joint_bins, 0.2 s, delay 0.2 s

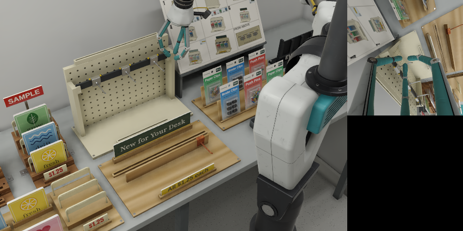R joints 88 57 -85 97 -98 85 112, 570 -263 253, 20 -1 -98, -29 95 -7, 17, tips 0 -16 199, 13 7 198, -12 7 198. Torso joints 501. Base. Camera -210 652 1048, 48 -57 -66, -76 -65 0

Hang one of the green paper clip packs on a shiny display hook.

126 130 119 101 139 133 104 27 128 124 130 134 131 130 122 131 130 127 128 128 128
